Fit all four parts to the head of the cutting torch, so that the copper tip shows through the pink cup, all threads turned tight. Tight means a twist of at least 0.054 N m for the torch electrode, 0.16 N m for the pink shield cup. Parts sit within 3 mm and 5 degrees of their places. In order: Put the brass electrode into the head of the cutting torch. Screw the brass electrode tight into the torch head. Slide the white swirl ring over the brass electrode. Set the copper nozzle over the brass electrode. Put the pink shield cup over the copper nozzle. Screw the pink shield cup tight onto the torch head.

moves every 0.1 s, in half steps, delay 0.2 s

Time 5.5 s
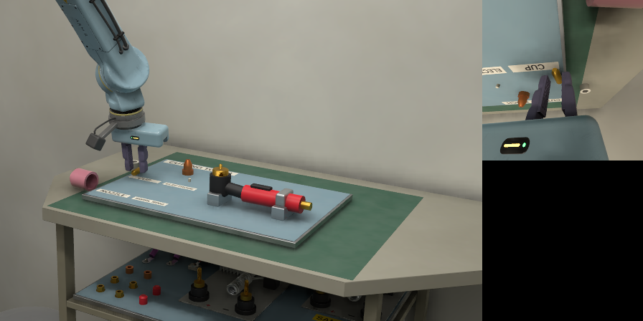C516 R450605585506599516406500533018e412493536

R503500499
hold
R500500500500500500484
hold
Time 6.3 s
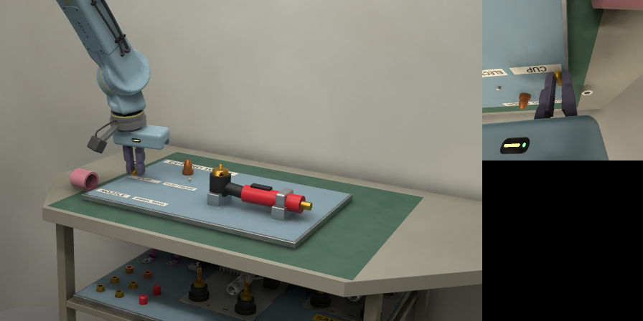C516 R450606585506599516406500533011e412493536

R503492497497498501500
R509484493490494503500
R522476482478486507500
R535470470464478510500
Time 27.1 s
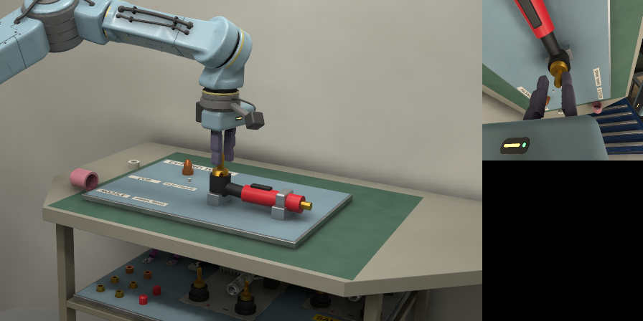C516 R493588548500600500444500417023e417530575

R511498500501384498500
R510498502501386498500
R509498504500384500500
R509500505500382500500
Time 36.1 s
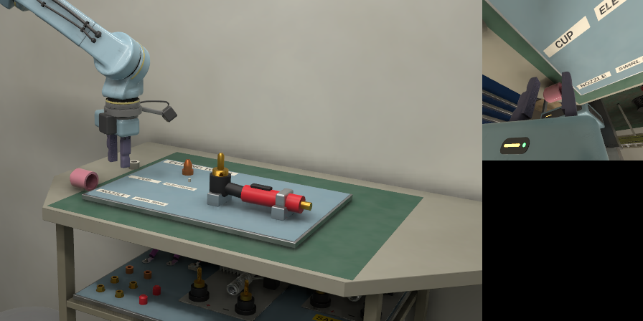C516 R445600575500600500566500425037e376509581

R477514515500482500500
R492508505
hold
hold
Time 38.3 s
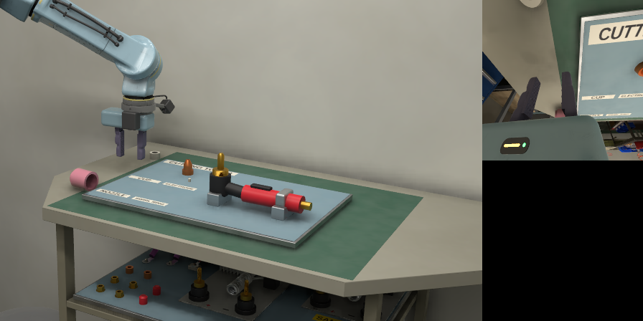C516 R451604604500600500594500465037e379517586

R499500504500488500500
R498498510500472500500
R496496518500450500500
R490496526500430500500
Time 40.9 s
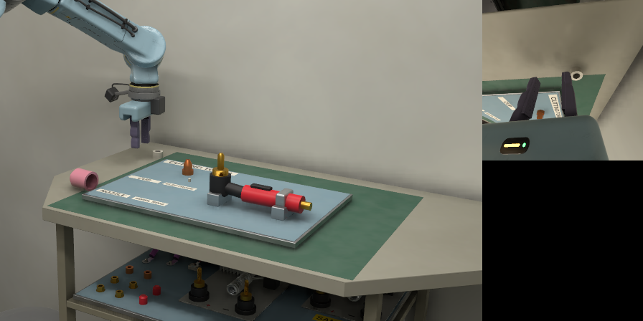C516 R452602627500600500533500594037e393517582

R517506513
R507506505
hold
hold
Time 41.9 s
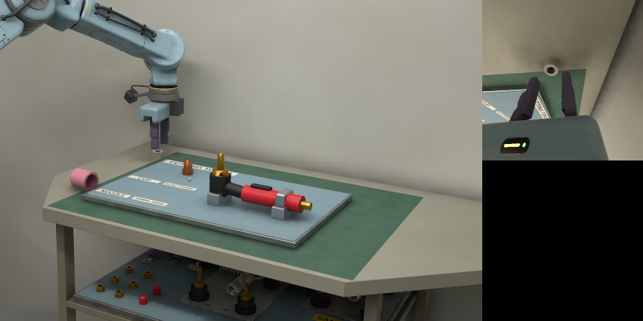C516 R460604632500600500533500594037e400525584

R493524497
R493522497
R496514499500500500496
R497506497
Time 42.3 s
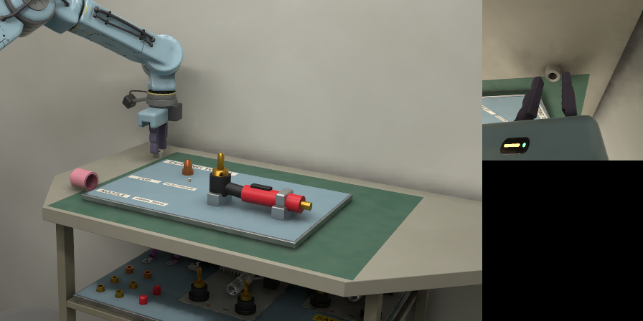C516 R459608632500600500533500594031e399526585

hold
hold
R500500500500500500473
hold
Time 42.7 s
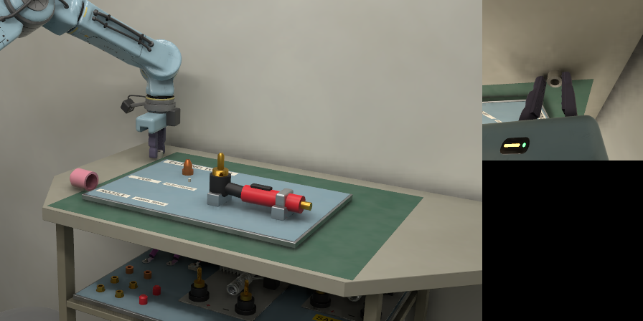C516 R458609631500600500533500594027e399526585

hold
hold
hold
hold
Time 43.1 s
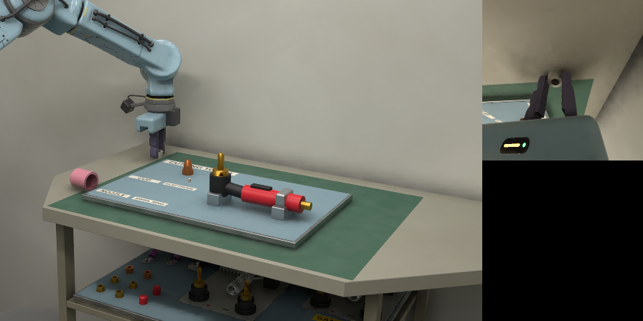C516 R458609631500600500533500594022e399526585

R501492498
R501482496
R506470483
R515466467
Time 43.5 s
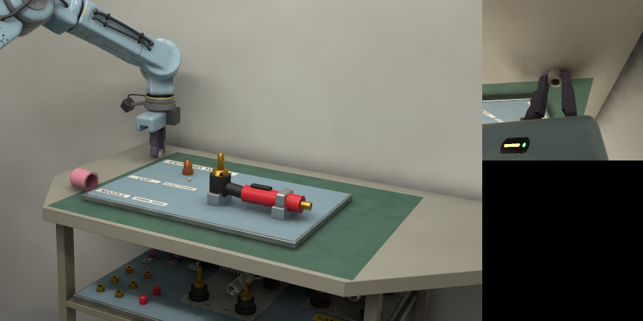C516 R458607631500600500533500594021e399525584

R526464441500498500500
R535466423
R541470413
R543472409
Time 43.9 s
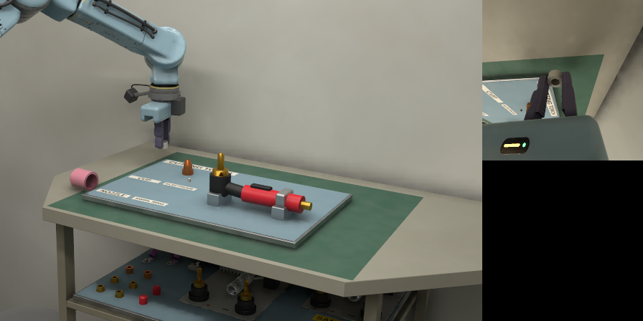C516 R464599619500600500532500595021e400516578

R544472405
R542472405500498500500
R545472404
R545472404
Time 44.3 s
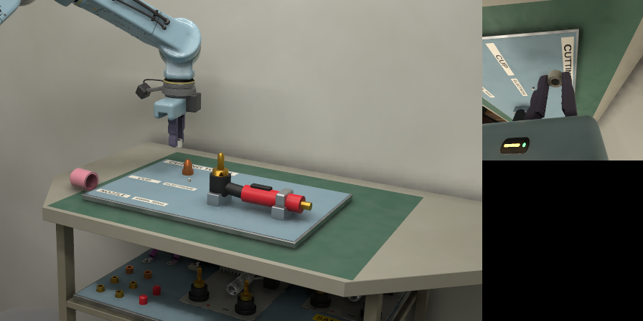C516 R472594601500600500532500595021e404510570

R543474407
R543472407498498499500
R543470403
R541472407
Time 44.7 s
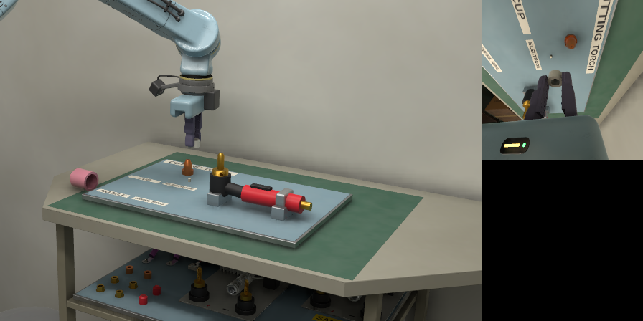C516 R482588580500600500531500595021e409504559

R542476411
R538480420500498500500
R528488438
R518496458
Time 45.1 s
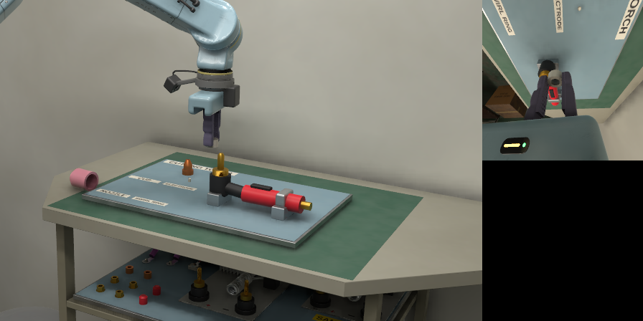C516 R491582560500600500530500595021e415501549

R509502482
R504504495
hold
R500502500
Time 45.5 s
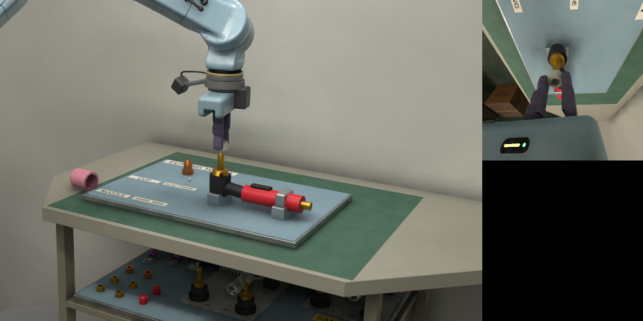C516 R495581552500600500530500596021e418501544

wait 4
R500502500
R498506499
R497512501
R499520502
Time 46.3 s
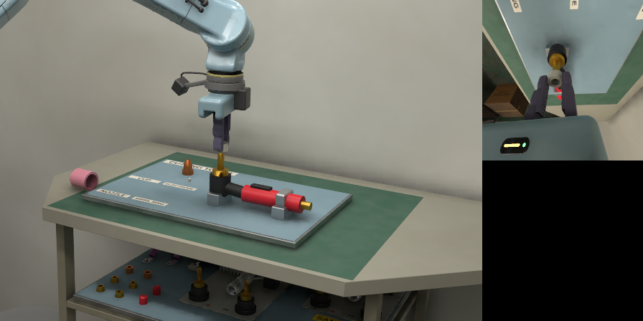C516 R495582552500600500530500596021e419502544

R500526500
R500528500e505512510
R500526500
R499520502
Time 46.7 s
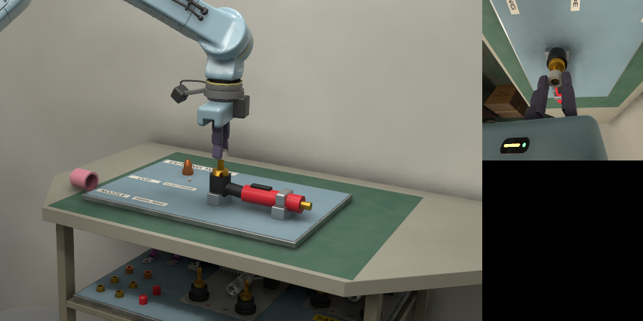C516 R495586552500600500530500596021e419503545

R500510500
R500504500
hold
hold
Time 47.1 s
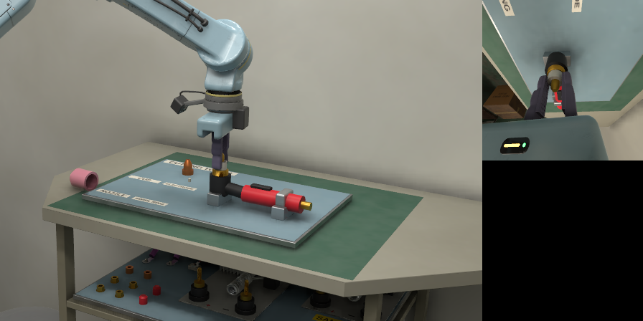C516 R495590552500600500530500595021e420505546

R500502500500500500511
hold
hold
hold
hold
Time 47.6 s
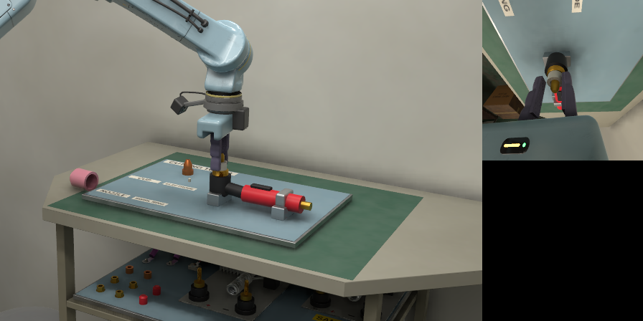C516 R495590552500600500530500595033e420505546

hold
R503498503
R504494508
R500486504500498500500
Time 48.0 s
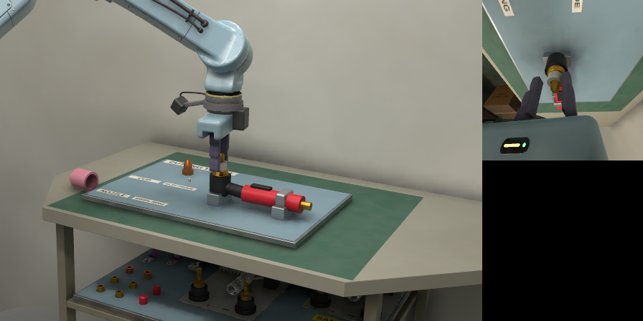C516 R495590552500600500530500595033e420505546

R497478501501492498503
R494460504501480498500
R491450514500468500500
R481458529499452502500
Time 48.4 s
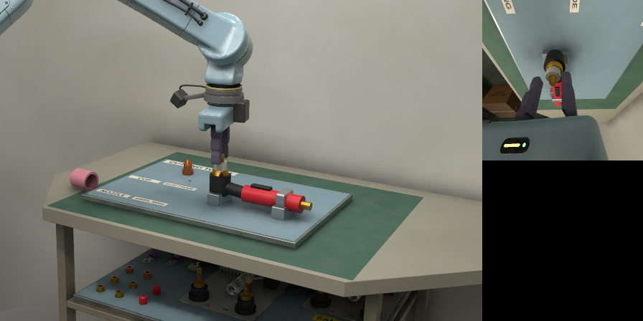C516 R494585553501600500522499597036e419502545

R470480546500438500500
R461508569500434500500
R455530581498434499500
R452542587498432499503
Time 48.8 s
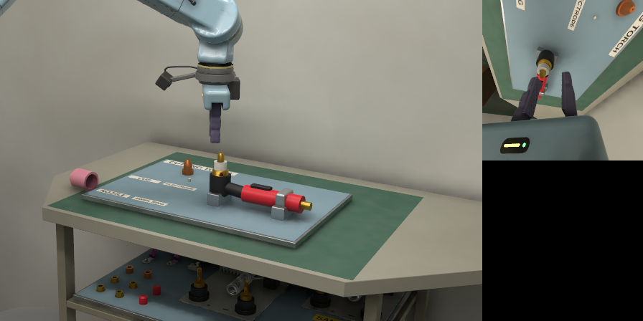C516 R488580563500600501480499598036e414499544

R453542585500434500500
R456544582500436500500
R459544576500440500500
R467536558500452500500
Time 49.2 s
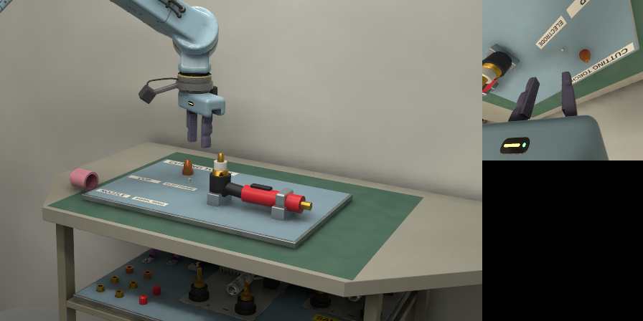C516 R478590582500600500434500575039e412501550

R478530543500466500500
R489520524500482500500
R495512509
R499504502503498499500
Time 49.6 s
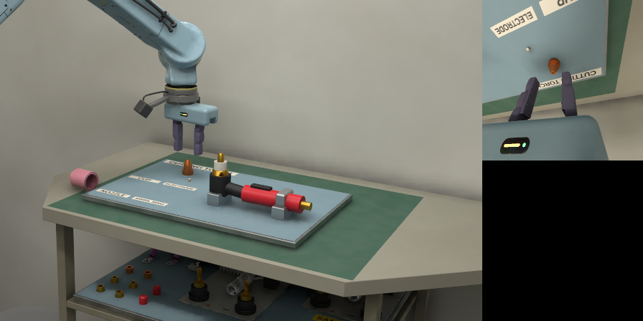C516 R473596592500600499416500554039e413504554

hold
R501498498500500500500
hold
hold
hold
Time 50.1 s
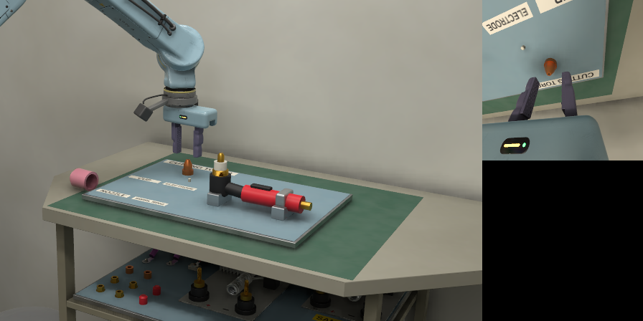C516 R472597592500600500415500553039e413503554

R501504498500500500497
R504510495500500500493
R505520493
R505528493
R506532496
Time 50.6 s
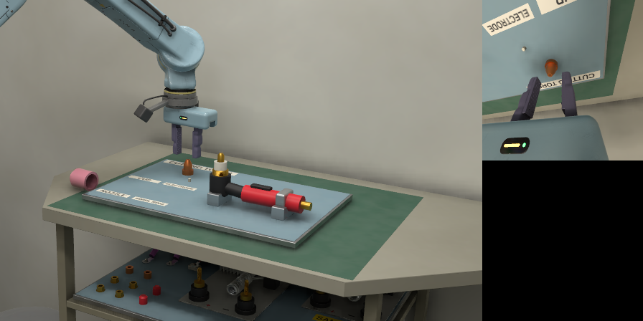C516 R473598591500600500415500553032e414504554

R505530498
R503520499
R501510498500500500495
R503504497
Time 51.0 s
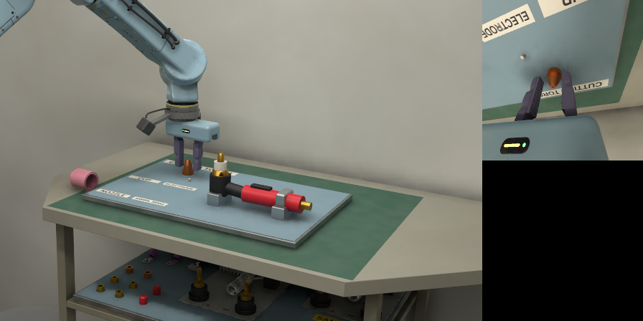C516 R474604591500600500415500553032e416507555

hold
hold
R500500500500500500473
hold
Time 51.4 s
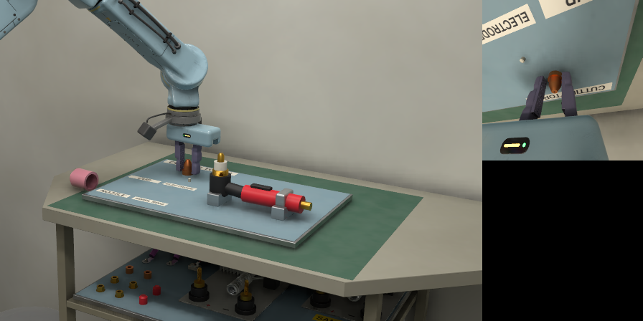C516 R474606590500600500415500553027e417507555

hold
hold
hold
hold
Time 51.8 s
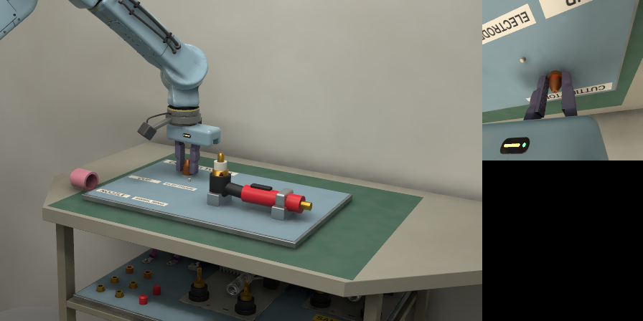C516 R474606590500600500415500553022e417507555

R501492496
R504484491
R511472476
R517462460500498500500
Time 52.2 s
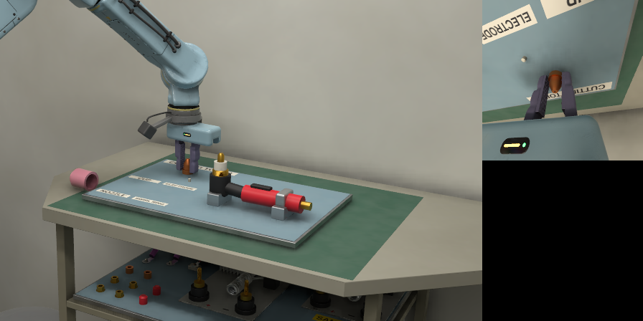C516 R475604589500600500415500553021e416507554

R524454441500496500500
R529450428500496500500
R533448423500496500500
R533448423500496500500
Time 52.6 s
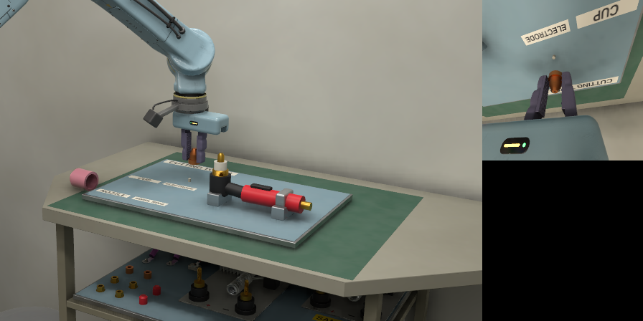C516 R480594577500600500414500551021e416501546

R534448421498494499500
R534450421498494499500
R530464432500496500500
R526478443500496500500
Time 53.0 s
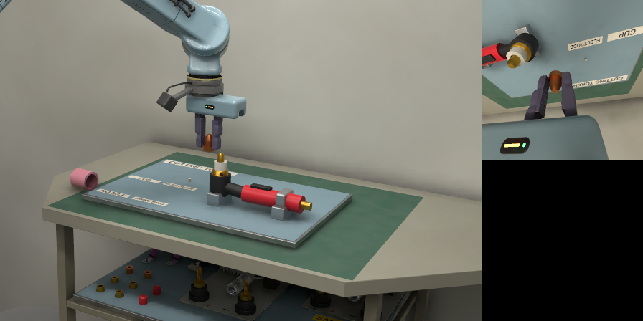C516 R487584562500600500412500548021e417497538

R516494463
R508506479
R504510491
R501508498
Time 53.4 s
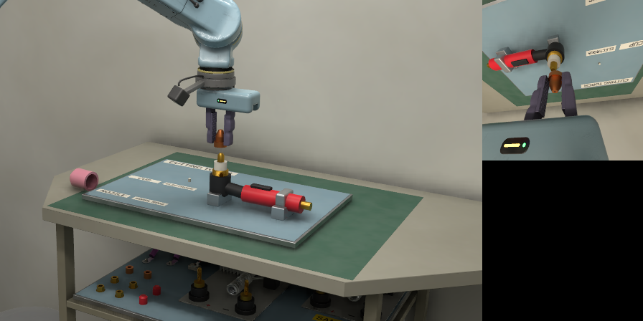C516 R491581551500600500411500546021e419496531

hold
hold
hold
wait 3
R501500498
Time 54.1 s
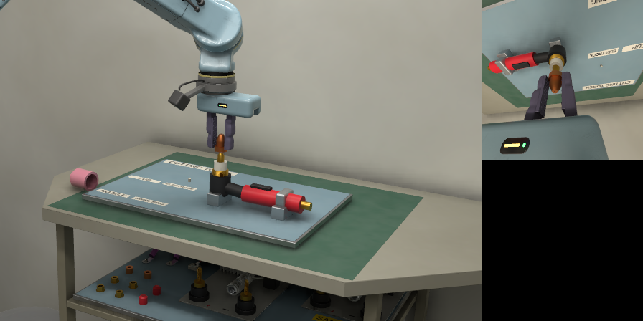C516 R491582551500600500411500546021e419496531

R501502498
R501504498
R500508500503500499500
R500514500
R501516498
R500518500
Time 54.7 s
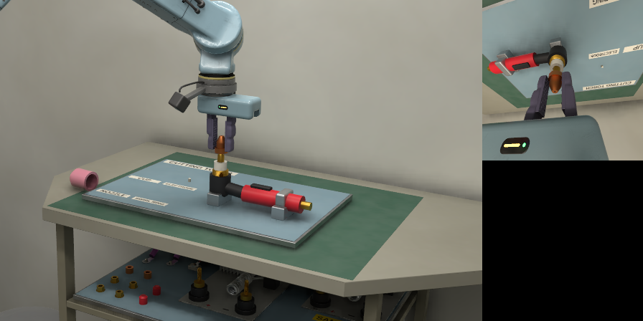C516 R492583550501600501411500546021e419497531

R500512500
R500508500
hold
hold
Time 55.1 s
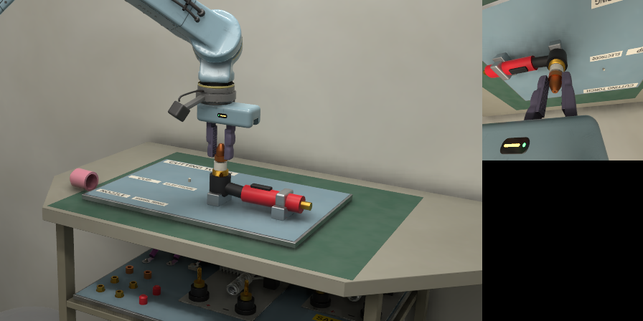C516 R492586550501600501411500546021e420497531

hold
R500500500500500500511
hold
hold
hold
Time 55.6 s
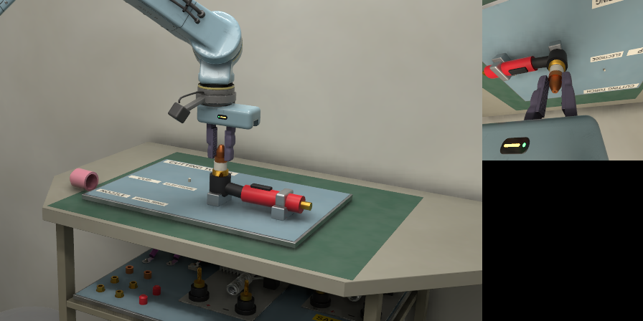C516 R492587550501600501411500546022e421498531

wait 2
R497498501
R494494504
R495488502497498501503
R496478500497494501505
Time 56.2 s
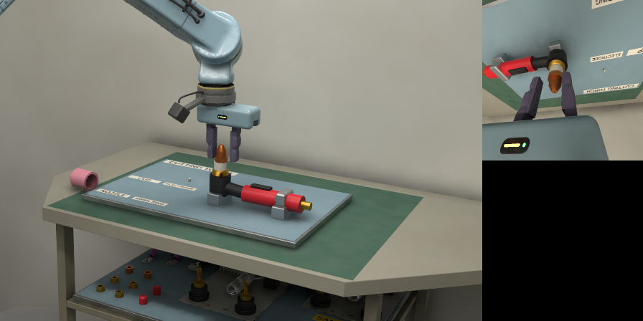C516 R491587550501600501411500546033e420497531

R494462498495486502500
R488448498488476504500
R471454502481466506500
R450470507478458507505
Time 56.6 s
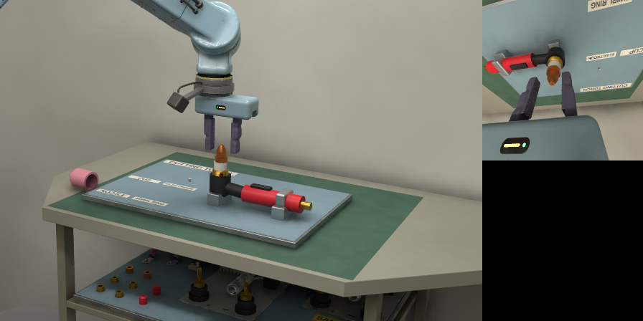C516 R490580550499600497408500539038e417495531

R429494514476454506500
R414516519473452503500
R406528522472452500500
R407530521473452498505
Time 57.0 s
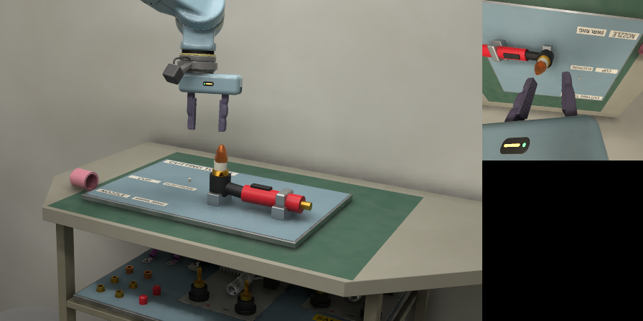C516 R477575552499598480400500507043e407490535

R406530522474452496500
R407530525475452493500
R410530524476452491500
R411530522476452489505
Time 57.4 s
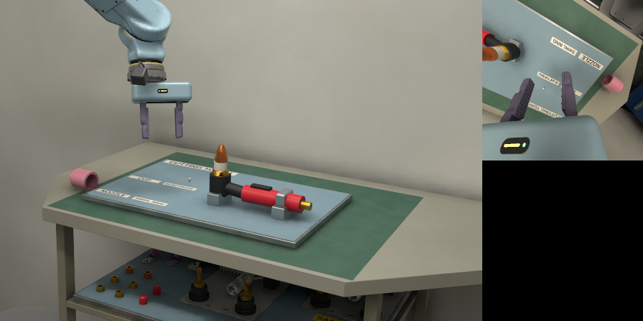C516 R459581556509593464403500475048e398486538

R412532523477454487500
R412530525480454486500
R416530524480454484500
R423528522485458484500
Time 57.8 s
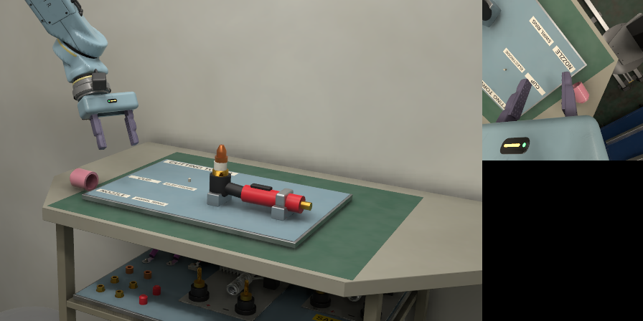C516 R437589562536582455422500438053e382483546

R439528520489466485500
R459524512493478491500
R478516507495488496500
R492508504
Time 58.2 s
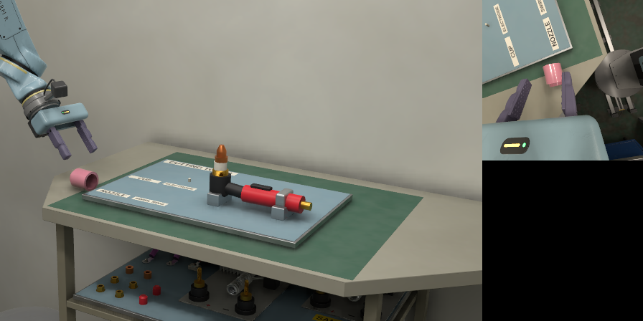C516 R421595567557572461443500418053e374485554

R498504499
hold
hold
hold
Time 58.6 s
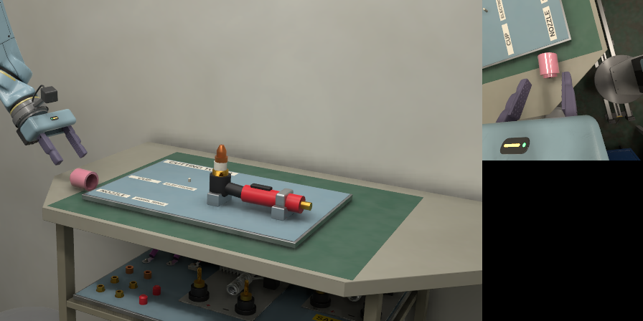C516 R420596567559571462446500416053e373486555

hold
R506506500501502498500
R514512497501502498495
R522522493498502499500e508516524
R527530491498504499496
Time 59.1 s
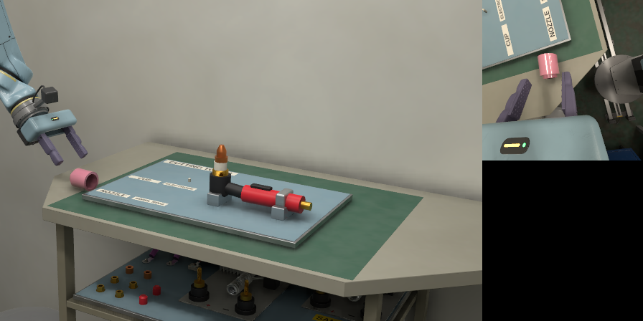C516 R420597567559571461445500416053e373486555

R527534491
R525532490
R517522494
R510512497502500501496
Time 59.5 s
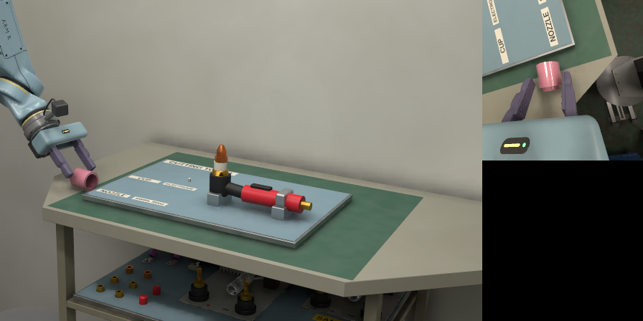C516 R426604565559570459443500418046e378492563

R504506500
R502502501
hold
R500500500500500500460
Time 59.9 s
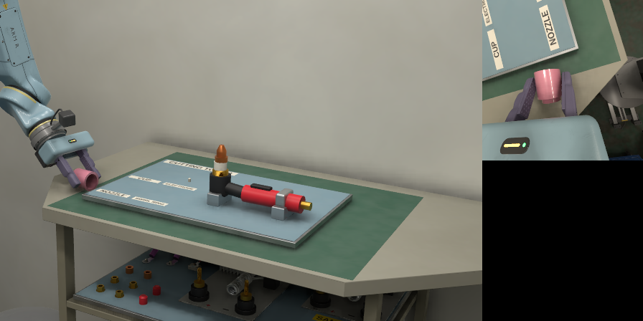C516 R428606564559570460443500418042e379493564

R500500500500500500460
R500500500500500500463
hold
hold
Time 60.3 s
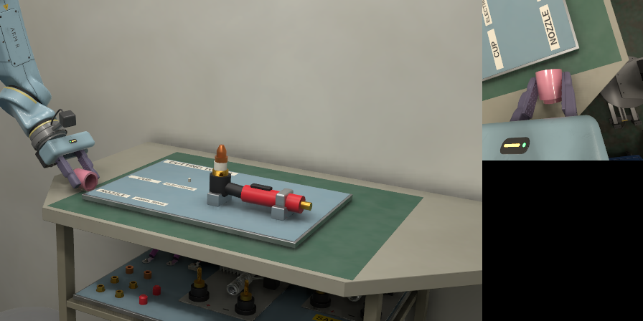C516 R428606564559570460443500418036e379493564

hold
R500492500
R503482499
R514470497506502507500
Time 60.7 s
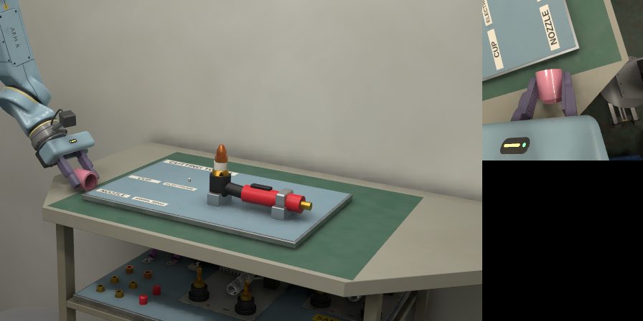C516 R428606564559570460443500418036e379493564

R528462493511506517500
R544458486518512526500
R553462484523514530500
R557466485527514531500
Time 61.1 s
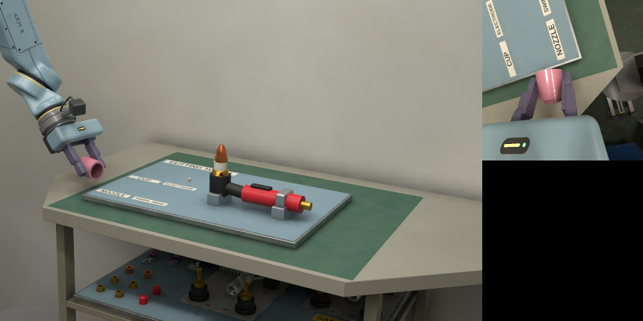C516 R433599563551578462441500419036e381488556

R559468486527514529500
R559470486527514529500
R558472483527514529500
R558474483530516528500
